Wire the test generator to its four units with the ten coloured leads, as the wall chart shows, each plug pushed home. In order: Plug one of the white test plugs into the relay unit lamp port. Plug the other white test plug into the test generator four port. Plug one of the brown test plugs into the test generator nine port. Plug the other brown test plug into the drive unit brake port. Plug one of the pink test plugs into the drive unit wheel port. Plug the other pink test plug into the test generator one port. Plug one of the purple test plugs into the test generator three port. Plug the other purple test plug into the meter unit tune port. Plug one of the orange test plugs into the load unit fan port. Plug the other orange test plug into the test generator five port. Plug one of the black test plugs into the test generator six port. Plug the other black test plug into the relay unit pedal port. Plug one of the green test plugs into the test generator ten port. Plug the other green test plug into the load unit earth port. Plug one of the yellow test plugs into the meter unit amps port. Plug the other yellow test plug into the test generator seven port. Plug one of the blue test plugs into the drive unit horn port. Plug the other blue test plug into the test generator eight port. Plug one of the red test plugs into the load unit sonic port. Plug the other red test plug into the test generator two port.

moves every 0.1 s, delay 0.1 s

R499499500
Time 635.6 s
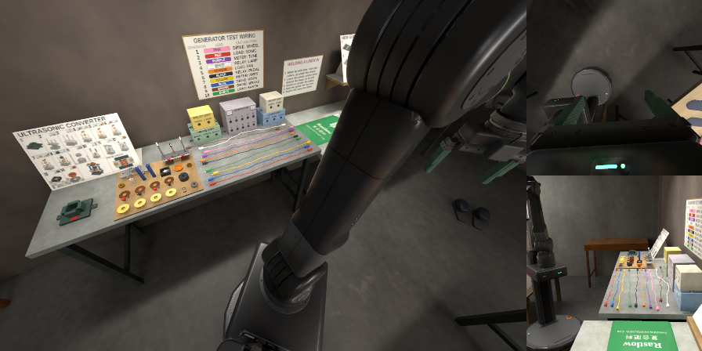C546 R621579331500600500595500470110e535506298 E518547

B500499502
B502498506
R499500500 B503495512
B505493518
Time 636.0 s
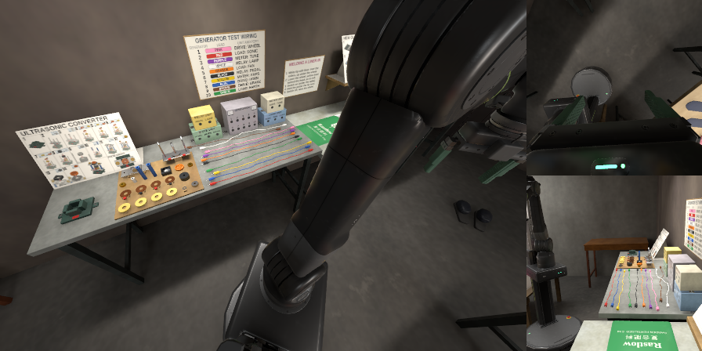C546 R621579331500600500595500470110e535506298 E518547

B506490524
B508488529
B510486535
B511484541
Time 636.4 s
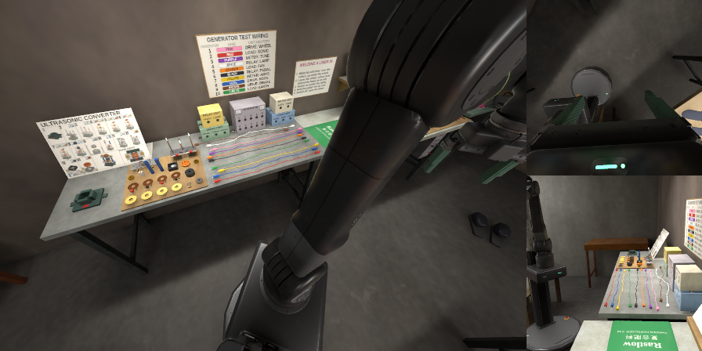C546 R621579331500600500595500470110e535506298 E518547

B512481546
B514479551
B516478555
B517477560
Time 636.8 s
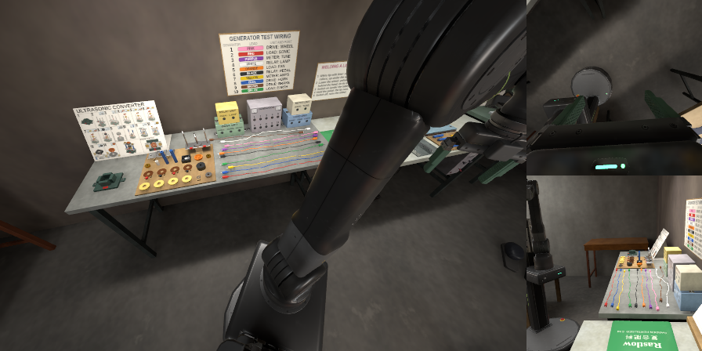C546 R621579331500600500595500470110e535506298 E518547

B518475564
B519473568
B520472571
B521471575
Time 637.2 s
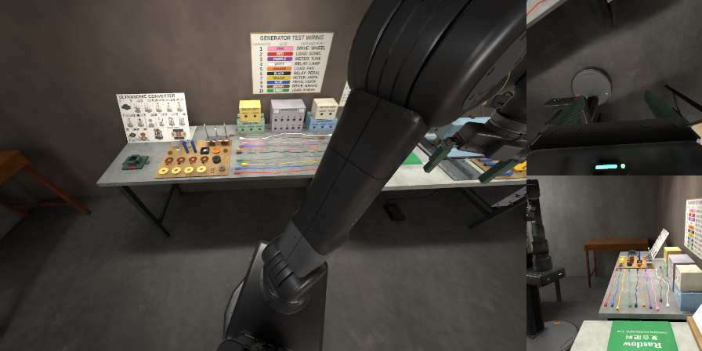C546 R621579331500600500595500470110e535506298 E518547

B522470577
B523469579
B524468581
B524468583
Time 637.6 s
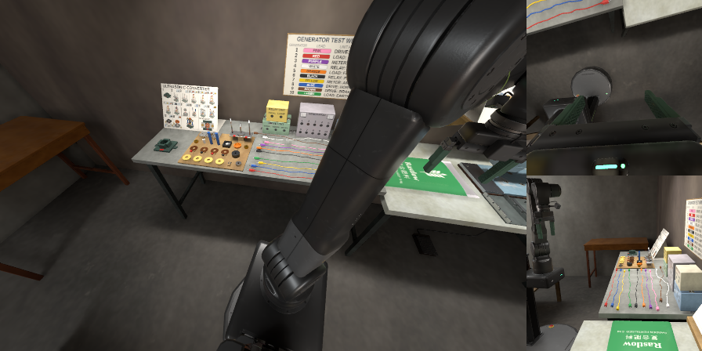C546 R621579331500600500595500470110e535506298 E518547

B524467584
B524467585
B525467585
B525467585
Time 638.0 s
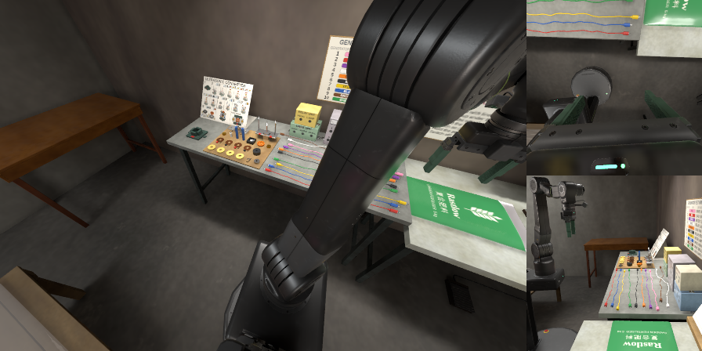C546 R621579331500600500595500470110e535506299 E518547

B524468584
B524468583
B523468581
B523469579
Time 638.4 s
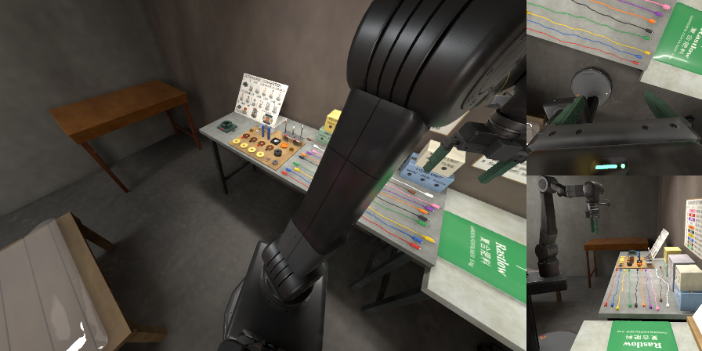C546 R621579331500600500595500470110e534506297 E518547

B522470577
B521471574
B520472571
B519474568
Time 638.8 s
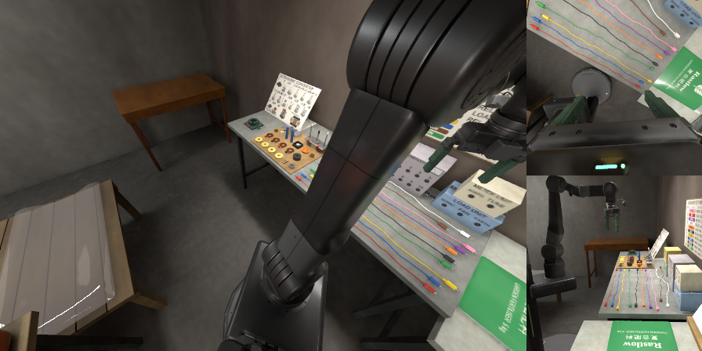C546 R621579331500600500595500470110e535506298 E518547

B518475564
B517476560
B516478556
B514480551
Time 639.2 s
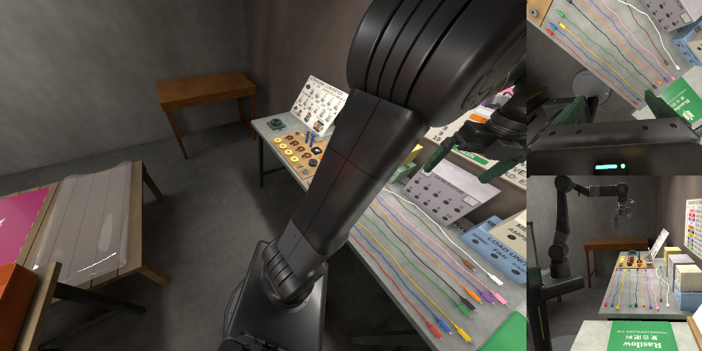C546 R621579331500600500595500470110e535506298 E518547

B512482546
B511484541
B510486535
B508488529
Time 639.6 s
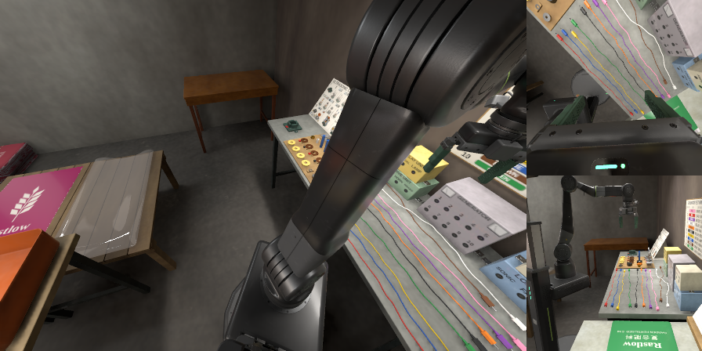C546 R621579331500600500595500470110e535506298 E518547

B506490524
B505492518
B503495512
B501498506
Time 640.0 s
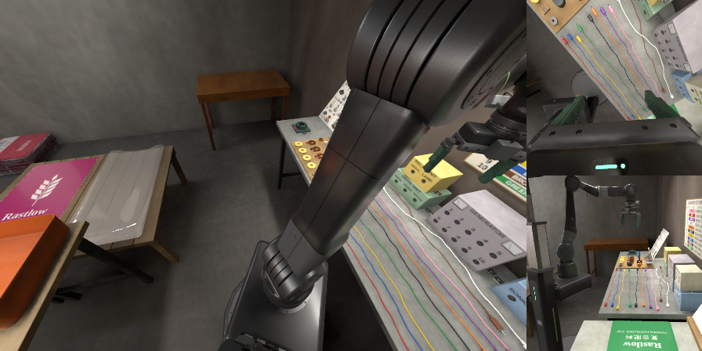C546 R621579331500600500595500470110e535507298 E518547

hold
hold
hold
hold
R499500500
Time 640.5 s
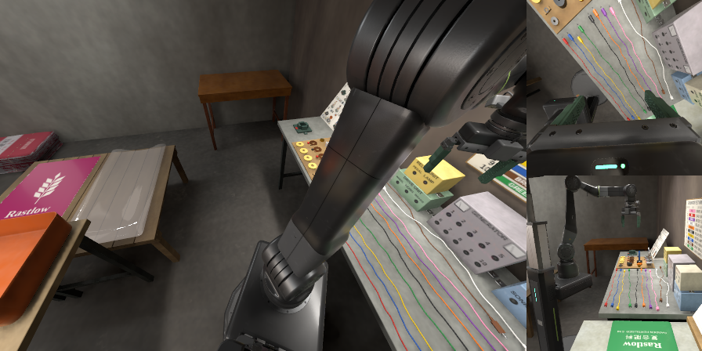C546 R621579331500600500595500470110e535506298 E518547

R499502500
R499507500e500508500
R499512500e500514500
R499516500e499518500
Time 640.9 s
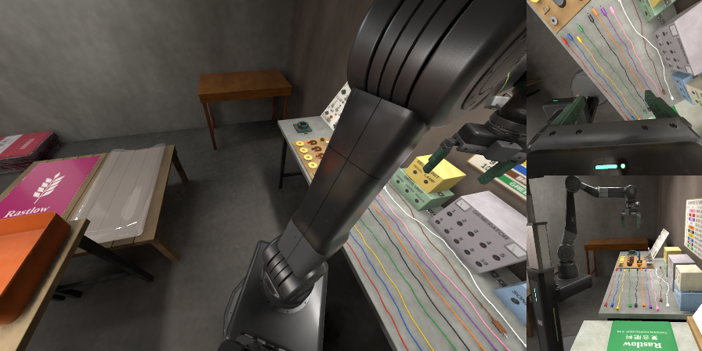C546 R621580331500600500595500470110e535507298 E518547

R499519500e500519500
R499524500e500520500
R499524500e500520500
R498521500e500520500
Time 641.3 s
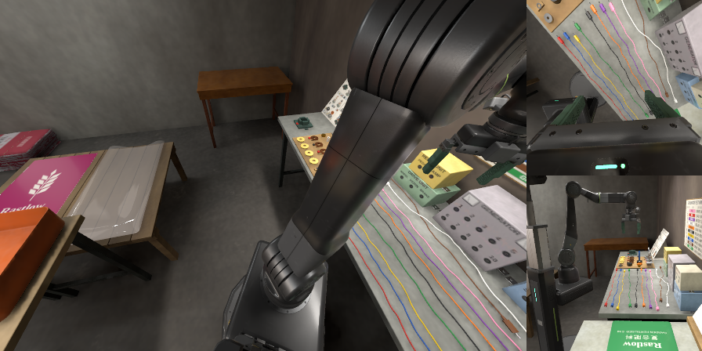C546 R621581331500600500595500470110e535507298 E518547

R498519500e500520500
R499519500e500520500
R499520499e500520500
R499519499e500520500
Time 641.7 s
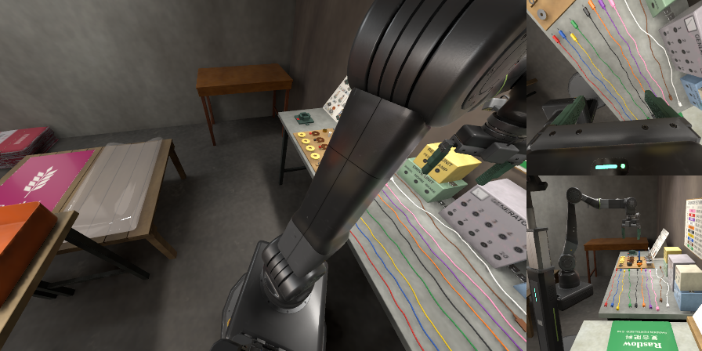C546 R621581331500600500595500470110e535507298 E518547

R499519500e500520500
R499519500e500520500
R499520500e500520500
R499519500e500520500
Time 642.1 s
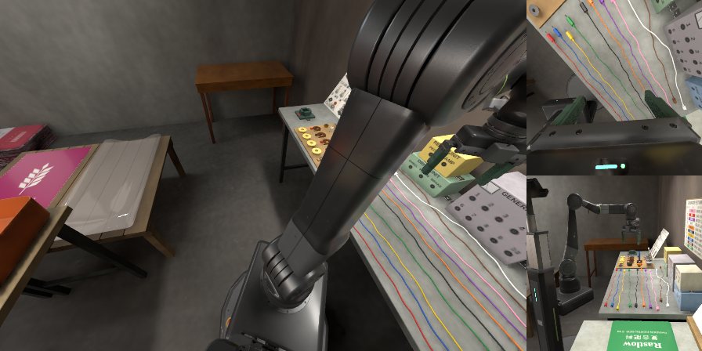C546 R621581331500600500595500470110e535507298 E518547

R499518500e500520500
R499519500e500520500
R499520500e500520500
R499520500e500520500
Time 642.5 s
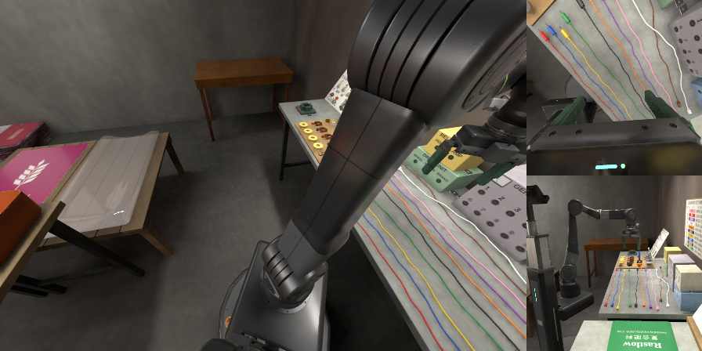C546 R621581331500600500595500470110e535507298 E518547

R499519500e500520500
R499519500e500520500
R499519500e500520500
R499519500e500520500
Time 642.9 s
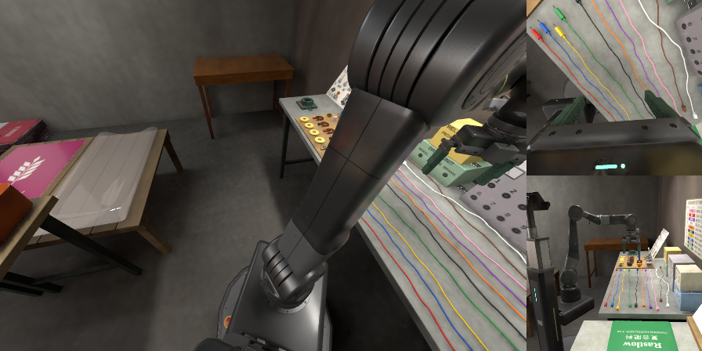C546 R621581331500600500595500470110e535507298 E518547

R499519500e500520500
R499519500e500520500
R499517500e499520500
R499512500e499519499
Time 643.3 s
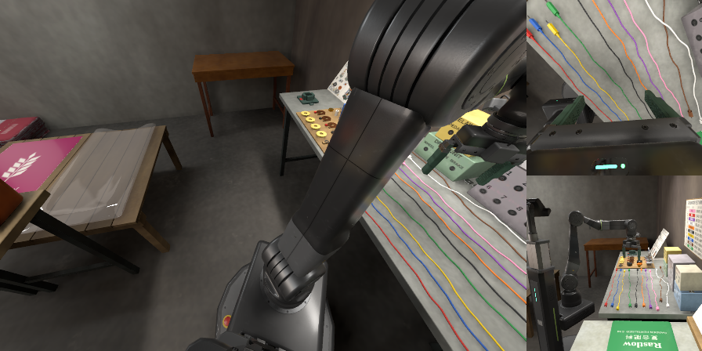C546 R621581331500600500595500470110e535507298 E518547

R499507500e499513499
R499503500
hold
hold
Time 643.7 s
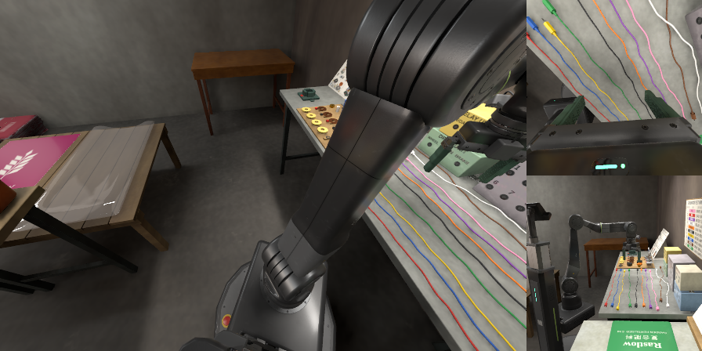C546 R621579331500600500595500470110e535506298 E518547

hold
E498500
E484497
E456491
E422484
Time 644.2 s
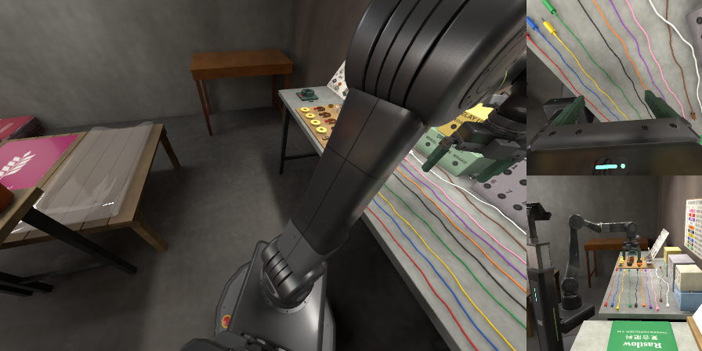C545 R614580338500600500597500476110e531507300 E514546

E391478
E369473
E360472
E364472
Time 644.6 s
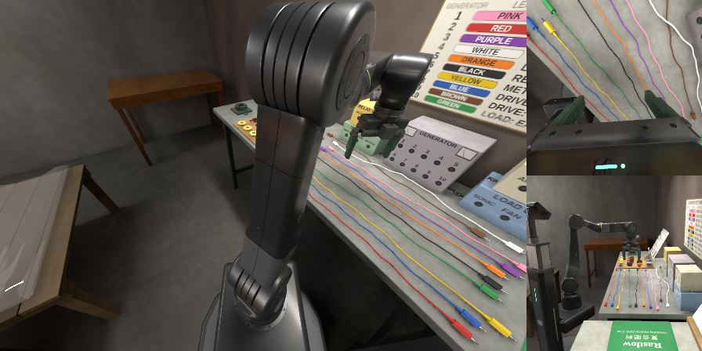C540 R558581375500600500598500520110e499508306 E489541

E381476
E410482
E446489
hold
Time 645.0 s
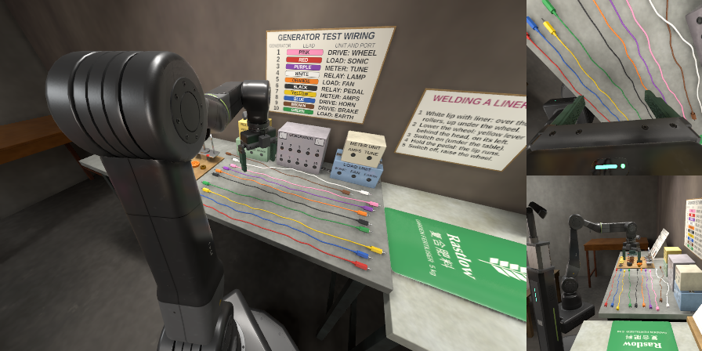C534 R483583385500600500577500564110e464510295 E461535

hold
hold
hold
hold
